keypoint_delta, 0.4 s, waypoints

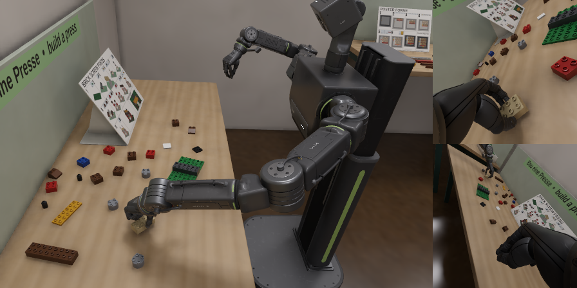R 109 536 1366, 0 100 0, -77 0 -63, 0, tips 12 34 104, 19 39 105, 6 41 105, -8 35 51, -18 34 46. L -162 708 620, -1 100 0, 75 0 -66, 26, tips 13 -20 104, 20 -58 105, 5 -59 105, -8 -33 51, -18 -33 46. Base. Camera 737, 4 56 83, 100 -8 0

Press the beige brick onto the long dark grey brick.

R500500500t501504499i500500500m500499499r500500500l500499500 L531462580492501514509500487t502480495i499511497m499510496r500499498l500499498 B500500500
